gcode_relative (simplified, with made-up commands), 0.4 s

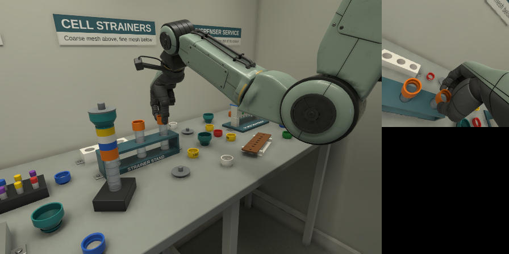R 620 -138 131, 2 -1 -100, 82 -57 2, 26, tips 19 34 148, 31 80 149, 8 80 149, -14 52 67. Base. Camera 186 356 320, 52 -79 -33, -84 -54 -3

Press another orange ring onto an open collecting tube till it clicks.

G91 G1 X-0.1 Y-0.5 Z-5.0 A0.0 B0.0 C0.0 S11.5
